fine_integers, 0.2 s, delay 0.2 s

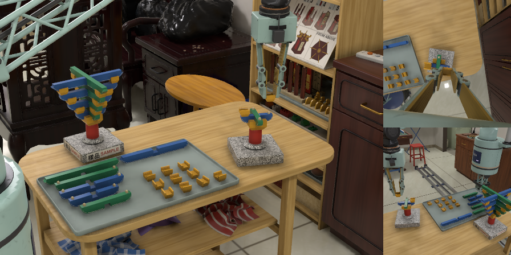R 1013 360 228, 0 0 -100, 93 -36 0, 27. Base. Camera -79 -1015 923, 46 78 -43, 86 -51 -1
101315,36029,22816,-25886,-17758,18,2726,0,0,0

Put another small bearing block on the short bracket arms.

101360,35997,18726,-25895,-17762,-58,0,-1,0,-1
